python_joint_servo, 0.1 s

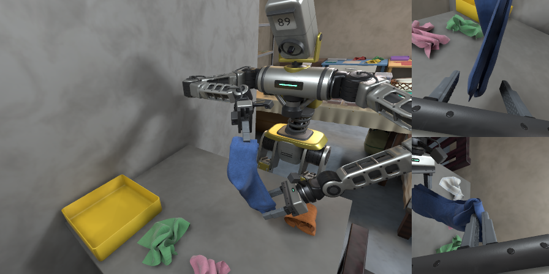R joints 90 33 -89 124 30 -58 -16, 478 35 338, 73 54 -42, 36 22 91, 8. L joints 76 54 -114 105 -117 0 -174, 470 110 104, 46 -72 -52, -85 -53 -1, 76. Torso joints 449. Base. Camera 943 330 637, -63 -63 -45, -68 73 -8
right.servo_j([1.565, 0.571, -1.556, 2.157, 0.528, -1.017, -0.273])
right.gripper.move(0.008)
left.servo_j([1.325, 0.951, -1.992, 1.830, -2.036, 0.000, -3.030])
left.gripper.move(0.076)
torso.move(0.449)
base.move(0.000, 0.000, 0.000)

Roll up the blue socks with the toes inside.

right.servo_j([1.566, 0.564, -1.554, 2.158, 0.526, -1.023, -0.269])
right.gripper.move(0.006)
